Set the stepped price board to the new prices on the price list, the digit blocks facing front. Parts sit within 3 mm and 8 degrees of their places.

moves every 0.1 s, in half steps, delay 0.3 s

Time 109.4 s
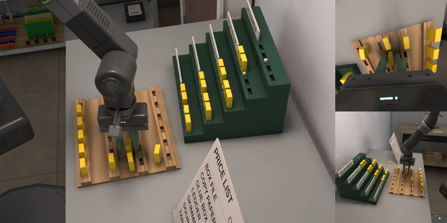C545 R461714434500600500400500499026e423574457

R498496499
R498484499
R500472500
R499464502
R503460503
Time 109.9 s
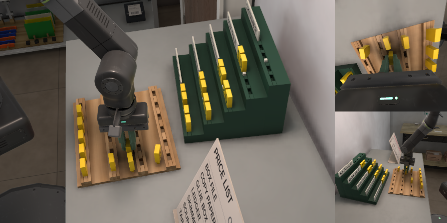C545 R461714434500600500400500498011e422574457

R513460506500494500500
R522460510500484500500
R532460513500462500500
R539462515500440500500
R549462519500420500500
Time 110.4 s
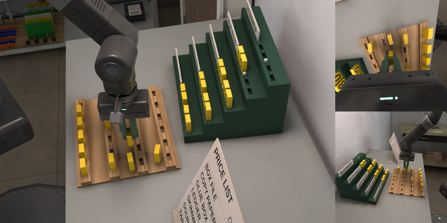C545 R463704435500600500400500495011e416570458

R556462523500410500500
R561464525500406500500
R564466524501404498500
R568466525501404498500
R571466528500404500500
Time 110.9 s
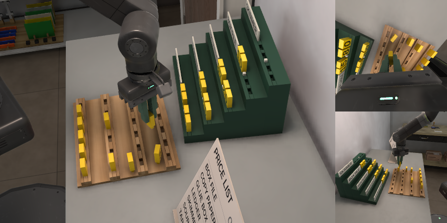C545 R477693440500600500426499433011e415569461

R573468529500404500500
R573470527500406500500
R573472527501406498500
R573474529501404498500
R571476528500404500500
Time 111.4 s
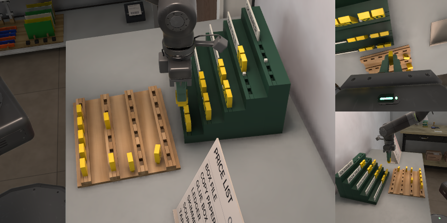C545 R497684447500600500508500400011e421573465

R568478525500404500500
R564482524501404498500
R560484523501406498500
R554488521500416500500
R549492519500430500500
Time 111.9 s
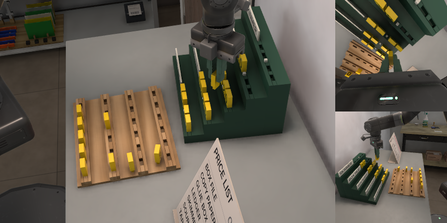C545 R517678454500600500584500446011e432582468

R541496516501454498500
R533500514501478498500
R522506510500492500500
R514510507
R505514504
